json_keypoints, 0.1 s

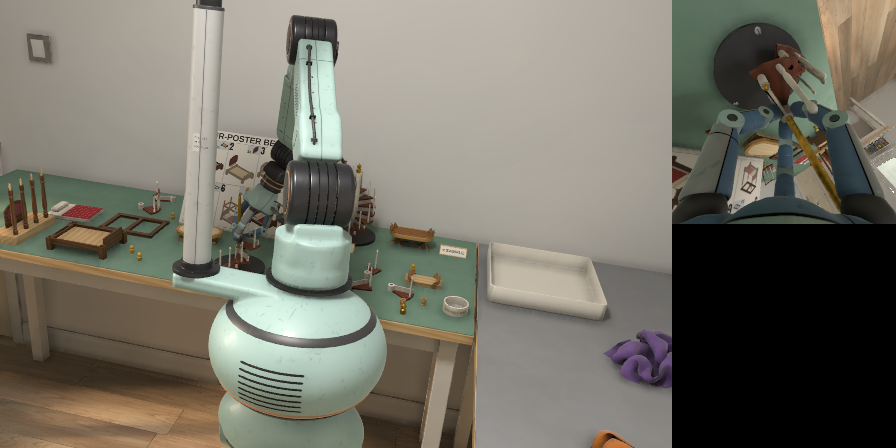R 350 299 98, -23 41 -88, -43 77 47, 12, tips 0 -11 144, 14 9 148, -11 9 147. Base. Camera -1071 -282 795, 90 21 -39, 26 -96 8
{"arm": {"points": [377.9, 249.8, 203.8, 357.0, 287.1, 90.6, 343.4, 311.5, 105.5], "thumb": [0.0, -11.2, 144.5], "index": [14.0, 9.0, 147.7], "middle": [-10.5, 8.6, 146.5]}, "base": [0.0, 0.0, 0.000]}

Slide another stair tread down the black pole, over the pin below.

{"arm": {"points": [374.6, 248.1, 197.7, 354.3, 291.5, 87.2, 346.8, 307.4, 96.7], "thumb": [1.0, -9.3, 144.0], "index": [-2.0, -0.5, 137.7], "middle": [-1.6, 2.1, 141.0]}}
